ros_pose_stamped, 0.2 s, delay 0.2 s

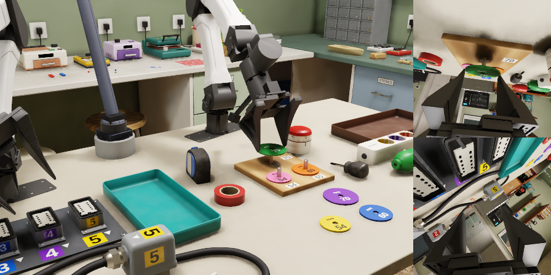R 291 -326 110, 79 31 -54, -5 90 43, 75. L 328 209 58, 64 -20 -74, 29 96 0, 69. Camera 934 -550 422, -69 64 -34, 68 73 0
right_pose: {position: {x: 0.2909, y: -0.3258, z: 0.1103}, orientation: {x: 0.074, y: 0.874, z: 0.211, w: 0.431}}
right_gripper: {position: 0.0750}
left_pose: {position: {x: 0.3281, y: 0.2091, z: 0.0584}, orientation: {x: 0.138, y: 0.922, z: -0.053, w: 0.358}}
left_gripper: {position: 0.0686}

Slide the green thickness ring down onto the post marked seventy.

left_pose: {position: {x: 0.3287, y: 0.2090, z: 0.0476}, orientation: {x: 0.138, y: 0.922, z: -0.053, w: 0.359}}
left_gripper: {position: 0.0650}
